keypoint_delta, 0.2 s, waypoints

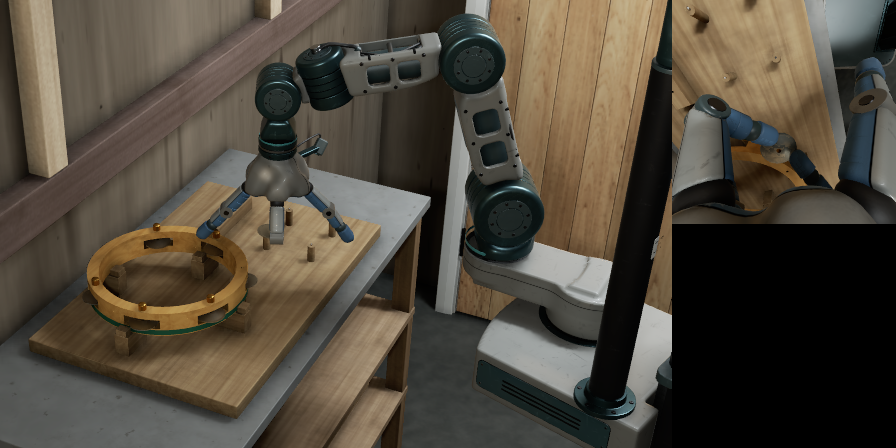R -61 963 1537, 0 100 1, 4 1 -100, 25, tips 0 -22 129, 114 0 146, 0 23 129, -119 0 143. Camera 1928, 2 52 86, 100 -4 0

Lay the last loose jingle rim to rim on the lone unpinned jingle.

R501519460501501485500500514t500503498i500500500m500496498r500500500
